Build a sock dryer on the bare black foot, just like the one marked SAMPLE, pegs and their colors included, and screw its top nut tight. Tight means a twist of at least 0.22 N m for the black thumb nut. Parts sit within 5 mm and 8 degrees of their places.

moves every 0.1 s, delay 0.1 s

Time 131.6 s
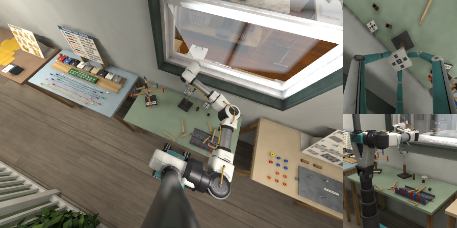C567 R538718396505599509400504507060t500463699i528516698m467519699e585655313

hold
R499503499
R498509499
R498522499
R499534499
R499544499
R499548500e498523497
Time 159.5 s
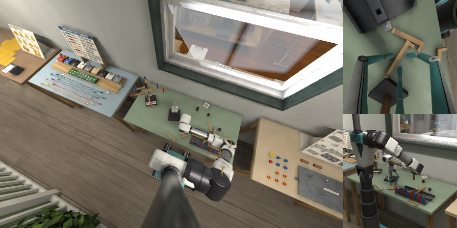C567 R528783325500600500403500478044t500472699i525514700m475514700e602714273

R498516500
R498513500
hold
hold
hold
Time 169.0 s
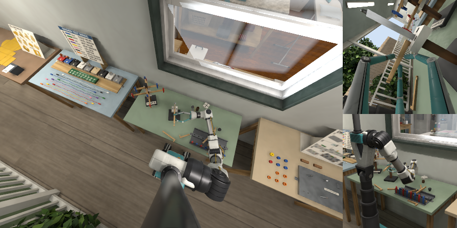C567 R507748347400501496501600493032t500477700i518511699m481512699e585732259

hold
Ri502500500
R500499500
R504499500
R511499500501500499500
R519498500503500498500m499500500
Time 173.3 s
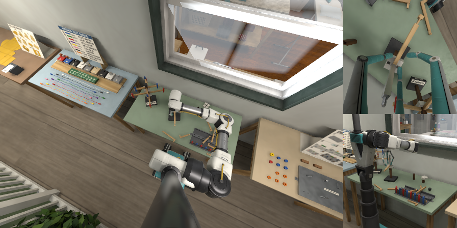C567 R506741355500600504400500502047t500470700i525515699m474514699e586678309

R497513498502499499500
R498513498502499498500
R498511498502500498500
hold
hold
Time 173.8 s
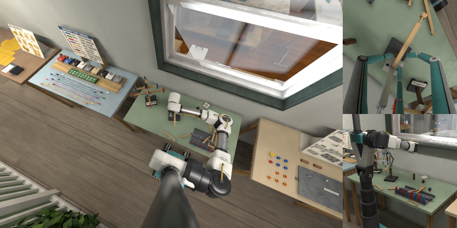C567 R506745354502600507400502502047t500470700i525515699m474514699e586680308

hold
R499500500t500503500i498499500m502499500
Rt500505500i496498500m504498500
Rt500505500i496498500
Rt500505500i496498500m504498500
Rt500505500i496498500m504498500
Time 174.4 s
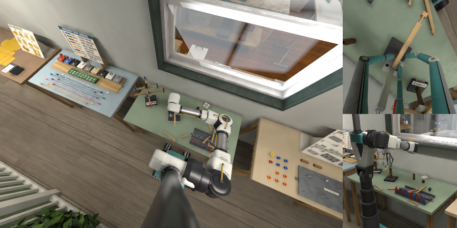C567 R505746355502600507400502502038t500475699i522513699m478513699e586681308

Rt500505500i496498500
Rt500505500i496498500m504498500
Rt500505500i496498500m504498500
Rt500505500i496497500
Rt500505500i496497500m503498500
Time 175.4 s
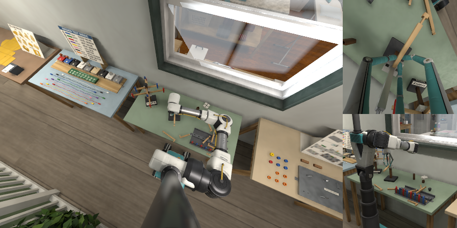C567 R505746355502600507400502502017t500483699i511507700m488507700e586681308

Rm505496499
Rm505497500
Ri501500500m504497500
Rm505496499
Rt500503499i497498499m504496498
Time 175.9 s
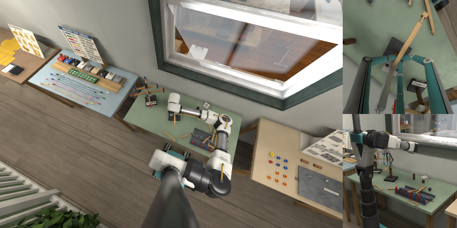C567 R505746355502600507400502502014t500482699i511506699m493505700e586681308

Rt500509497i489494496m511492494
Rt500515495i482490493m518488491
Rt500517494i484490492m518487490
Ri484490492m517487491
hold
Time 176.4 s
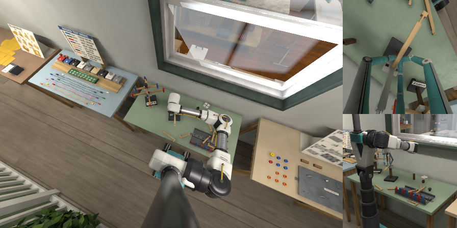C567 R506746355502600507400502502007t500483699i506504698m497504698e586681308

Ri485490493
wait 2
R499499500499500500500
R499498500498500500500
R499497501496501501500
R498496502494501501500
R498492502
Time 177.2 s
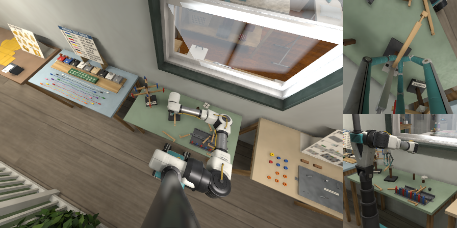C567 R506746355502600505400502502006t500483698i506504697m497504698e585680308

R499488501496501500500
R499484500
R499482500
R498483500499500500500
R498486500m516486492
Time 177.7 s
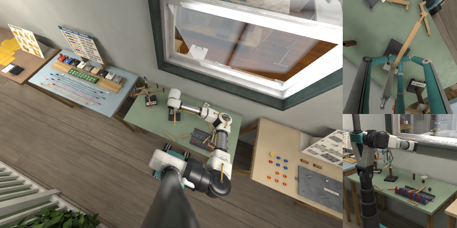C567 R505741355501600500400501503006t500483698i506504697m497504698e584678309

R499491499
hold
R499497499
hold
hold
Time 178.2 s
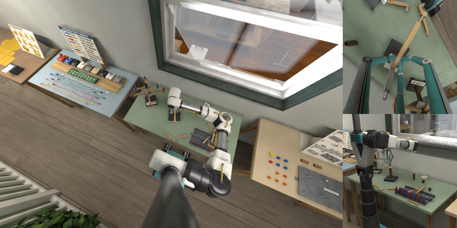C567 R506738355501600500400501503006t500483698i506504697m497504699e584677310

hold
R498498493t500520493i480488490m520483488
R497497487500502500500t500532486i466480479m534475477
R492497486500513500500t500538483i460476474m540472471e502495501
R486498491500525500500i460476474m540471471e496490505
R481500500500539500500m542473470e486492508
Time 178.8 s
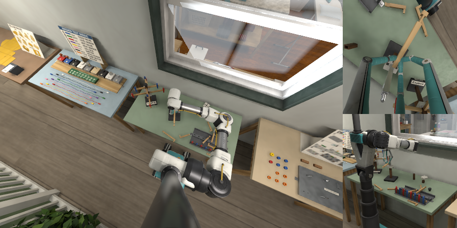C567 R504738352501600500400501509005t500485698i505504697m498504698e584677310

R477502508499548500500e478500508
R477502515499554500500i461476474e474506507
R479502520500556501500e474509506
R483502523500557501500
R487502524501557500500
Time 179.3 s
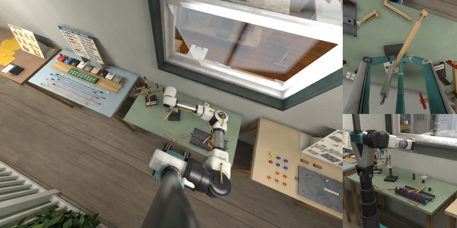C567 R497738356500600498426501568005t500485698i505504697m498504698e577676313

R491502526501558500500
R495502525501556500500
R497502521500547501500
R499501516500535501500
R500501510500523500500
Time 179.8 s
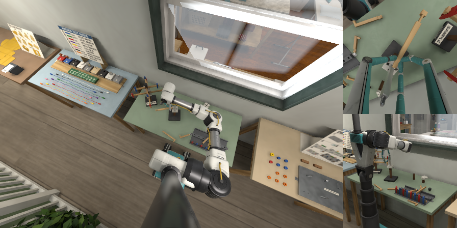C567 R494739365499600499490501599005t500485698i505504697m498504698e569680313

R500500505501513500500
R499500502
hold
R499499500
hold
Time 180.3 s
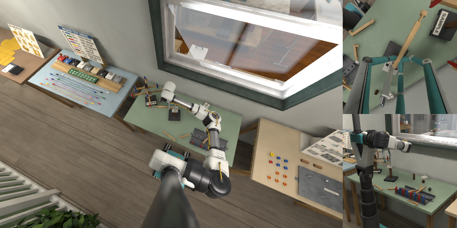C567 R494740367498600499505501600005t500485698i505504697m498504698e568681313

hold
R502500498501500500500
R504501497502500500500
R506502497503500501500
R507502497
hold
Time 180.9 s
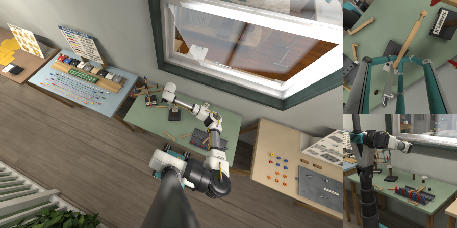C567 R496740367498600502505499600005t500485698i505504697m498504698e570682312

R503500498
R500500499
R499501499
R499503499
R499506499
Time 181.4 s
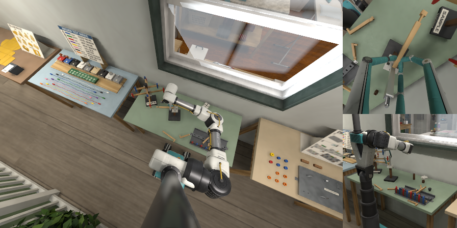C567 R497741367497600502505498600005t500485698i505504697m498504698e572682312

R499509500500501499500
R499511500501501498500e498501500
R498511500
R498510499500500498500
hold
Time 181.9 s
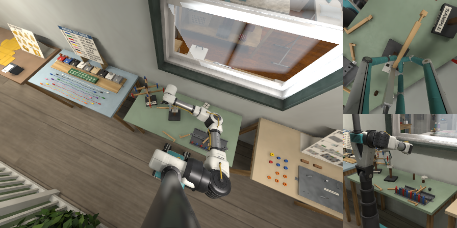C567 R497745367499600503506497600005t500485698i505504697m498504698e572683311

R499503499500500499500
hold
hold
hold
Rt500519493i479487489m523485487
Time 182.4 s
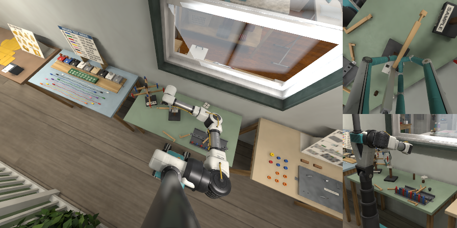C567 R497746367500600503506497600005t500485698i505504697m498505698e571684311

Rt500499500i499500500m500500501
Ri501500500m499500500
Rt500499500i501500500m499500500
Rt500499500i501500500m499500499
Rt500498500i501501500m498501500
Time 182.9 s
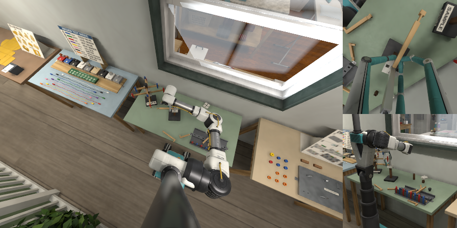C567 R497746367500600503506497600011t500482698i507506698m496506699e571684311

Rt500492501i509505501m489505500
Rt500491501i510505501m483506500
Rt500495501i509504501m487504500
Rt500500501m494501500
Rt500503500
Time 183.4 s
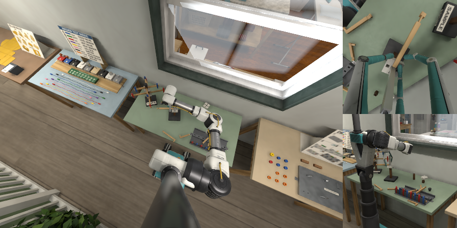C567 R497746367500600503506497600034t500473699i518511699m480512699e571684311

Rt500504500
hold
Ri501500500
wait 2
R499494499
R499486499
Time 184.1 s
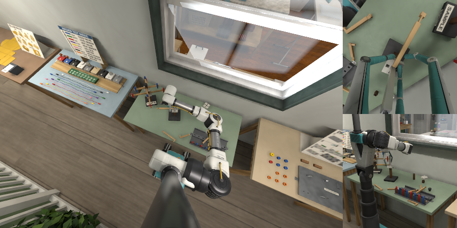C567 R497746367500600503506497600033t500478699i519511699m480511699e571684311

R499473500500498500500
R499461500500494500500t500496500i503502500m497502500e502476508
R498445500500483499500t500493500i506504500m494503500e505455513
R498432499499470499500e508434515
R499422499499461499500e507425514
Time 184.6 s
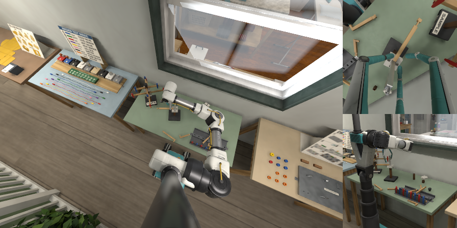C567 R497733367500600503496497600043t500472699i523514699m476514699e572677313

R499417499498456499500e504421510
R499416499498454499500e500422506
R500420497498455499500
R509441491499461499500
R520467483499469500500
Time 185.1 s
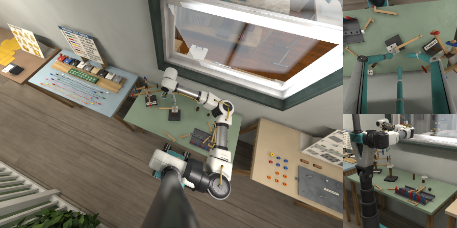C567 R497703367500600501442499581046t500471699i525515699m474514699e574648317

R535498475499478500500
R547521469499486500500
R554537464499491499500e564508473
R556544461500494499500e566510468
R556545460499495500500
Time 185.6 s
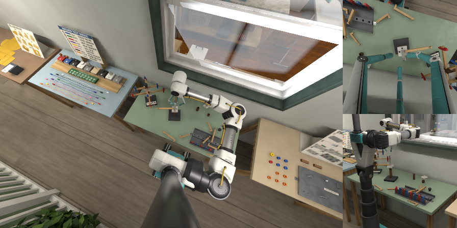C567 R513705357500600501423499564046t500471699i525515699m474514699e589648312

R556546459499494500500
R556547460499494500500
R555547460499494500500
R555547460499495499500
R555546460499495499500
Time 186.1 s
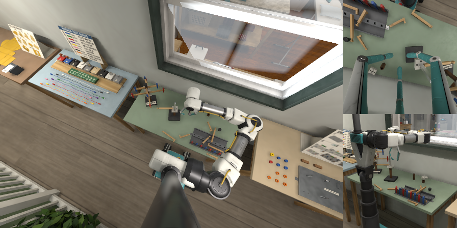C567 R535723342500600501418499558046t500471699i525515699m474514699e612655298

R556546460499495499500
R556546460500494500500
R556546460500494500500
R556546460500494500500
R555546460500494499500
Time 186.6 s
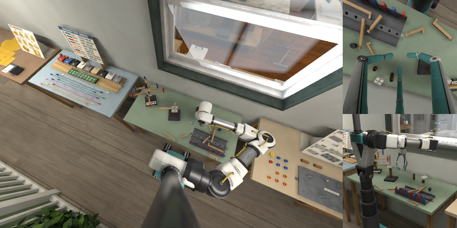C567 R557741328500600501414499551046t500471699i525515699m474514699e630665276

R555546460500494499500
R555546460500494499500
R556546461500495499500
R556546461499495500500
R555545461500495500500
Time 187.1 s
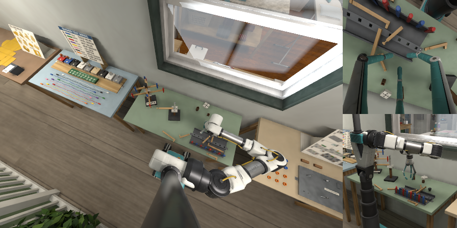C567 R579760314500600500411500545046t500471699i525515699m474514699e640670251

R551542464500495500500
R545536468500495499500
R533527476
R522518484
R512510491
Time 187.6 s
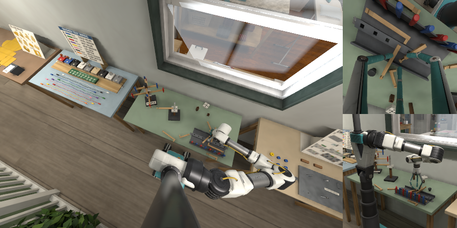C567 R597775302500600500408500539046t500471699i525515699m474514699e643671231

R506504495500499500500
R502501497
hold
hold
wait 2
R499502500
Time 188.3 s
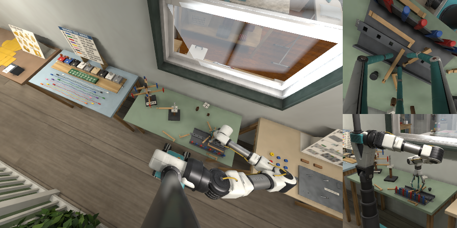C567 R599777300500600500408500538046t500471699i525515699m474514699e643670228

R499505500
R498511500
R498514500
R498514500
R498511500
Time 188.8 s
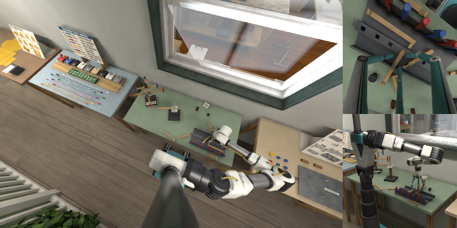C567 R599780300500600500408500538046t500471699i525515699m474514699e643672229

R498507500
hold
hold
Rt500503500i499499500m502499500
Rt500505500i497497500m504498500
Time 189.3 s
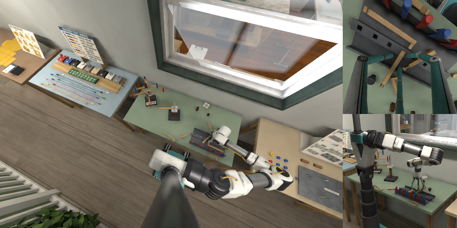C567 R599783301500600500408500538046t500471699i525515699m474514699e643673229

Rt500505500
Rt500505500i496498500m504498500
Rt500505500i496498500m504498500
Rt500505500
Rt500505500i497498500m504498500
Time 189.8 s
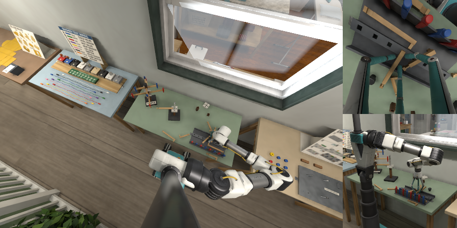C567 R599783301500600500408500538032t500480699i520511699m480511699e643673229

Rt500505500i497498500m504498500
Rt500505500i497498500
Rt500505500i497498500m503498500
Rt500499500i497498500m503498500
Ri497498500m504498500
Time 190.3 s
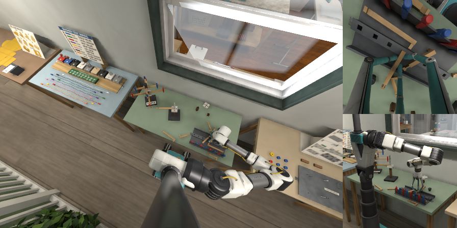C567 R599783301500600500408500538021t500485700i515509699m485509699e643673229

Ri496498500m504497500
Rm504497500
Ri496498500m504497500
Ri496498500m504497500
Ri496498500m504497500
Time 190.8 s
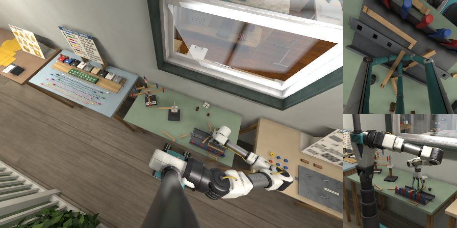C567 R599783301500600500408500538015t500482700i511507699m490506700e643673229

Ri501500500m505497500
Rt500507497i493495497m508495496
Rt500522492i476485488m524485487
Rt500535484i460476475m537476475
Rt500539481i459474472m540473472
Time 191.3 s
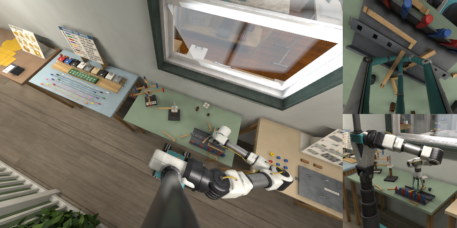C567 R599783301500600500408500538006t500484699i505505698m497505698e643673229

Rt500538482i459474472m541473471
Rt500536483m541473471
Rt500536484
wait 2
R499493500
R499486499e502491497
R499474500
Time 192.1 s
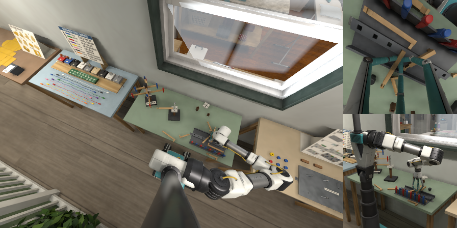C567 R599783300500600500408500538005t500486698i504505697m497505698e643673229

R499464501
R497452507500498499500
R496442515500497499500
R495433523500496500500
R494428530500495500500
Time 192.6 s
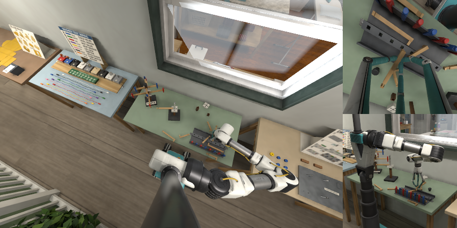C567 R599769302500600500407500537005t500486698i504505697m497505698e644668229

R491429534500494500500e502475525
R486434537500494500500e500477533
R477444541500494500500
R469456544499494500500
R459470548499494500500
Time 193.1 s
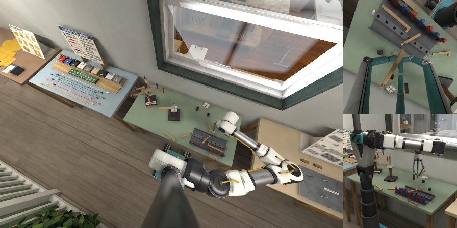C567 R595743316500600501405500530005t500486697i504505697m497505698e644659239

R450481552500494500500
R444490554500494500500
R440495555501494500500e469503572
R438497556501494500500
R437498556501494500500
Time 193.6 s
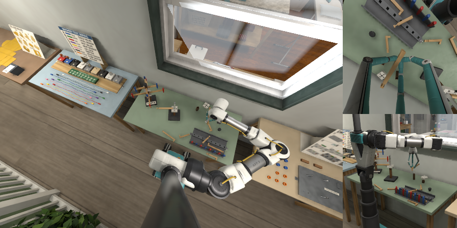C567 R577736335500600500403500522005t500486697i504505697m497505698e636659266

R437499556501494500500
R437499556501494500500
R438499556501494500500e447502558
R438499556501494501500e443500555
R438499556501494501500e440499551
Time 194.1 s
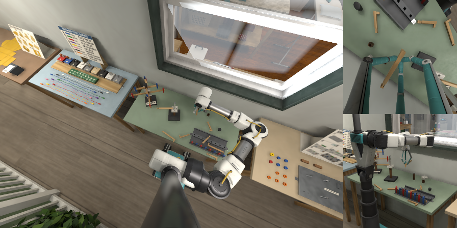C567 R553736356500600500401500514005t500486697i504505697m497505698e618660292

R437499556501494500500e435500547
R437499555501495500500e431498544
R435498552502495500500
R431498541502494500500
R429499529502494500500
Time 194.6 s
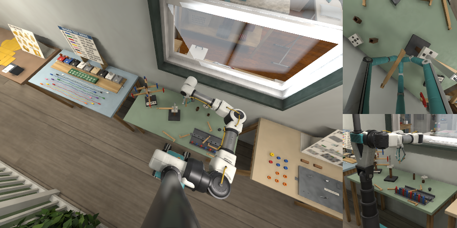C567 R530736378500600499400500507005t500486697i504505697m497505698e592659310

R436502511501495500500
R448507496501496500500
R467509487
R483509484
R493506487
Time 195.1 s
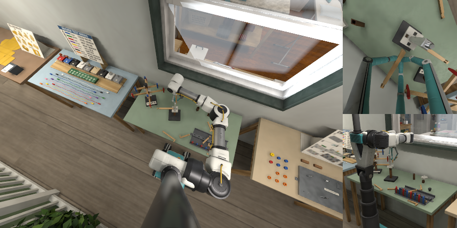C567 R508737382500600500400500500005t500486697i504505697m497506698e573661316

R497504491
hold
hold
hold
hold
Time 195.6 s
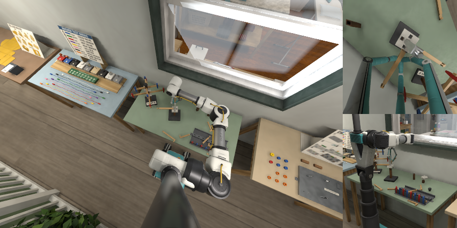C567 R506739379499600501400499500005t500486697i504505697m497505698e574662316

hold
R499501496501501500500
R499502493502502500500
R499504490503503499500
R499504490504503499500
R498503492
hold
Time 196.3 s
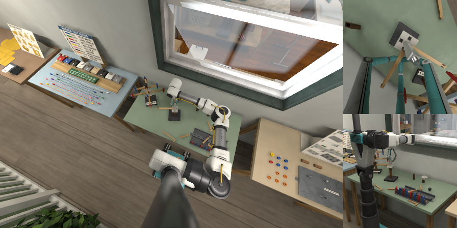C567 R506740377500600503400500503005t500486697i504505697m497505698e577663315

R499501498500501500500
R499502499
R499504500
R499506499e499500500
R499508499
